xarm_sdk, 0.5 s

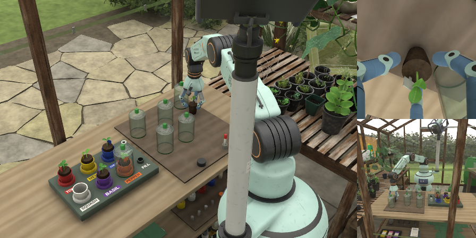R 593 -292 62, 0 0 -100, 100 0 0, 50, tips 0 -33 147, 29 16 147, -29 17 147. Base. Camera -423 753 1076, 58 -55 -60, -68 -73 1
arm.set_servo_cartesian([592.5, -292.3, 61.7, 180.0, -0.1, 90.1])
arm.set_gripper_position(299)
arm.move_thumb(0.0, -32.7, 146.5)
arm.move_index(28.6, 16.5, 146.7)
arm.move_middle(-28.8, 16.8, 147.0)
base.move(0.0, 0.0, 0.0)

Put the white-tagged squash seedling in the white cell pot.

arm.set_gripper_position(135)
arm.move_thumb(0.0, -23.6, 146.5)
arm.move_index(20.6, 12.4, 146.7)
arm.move_middle(-20.2, 11.7, 147.0)
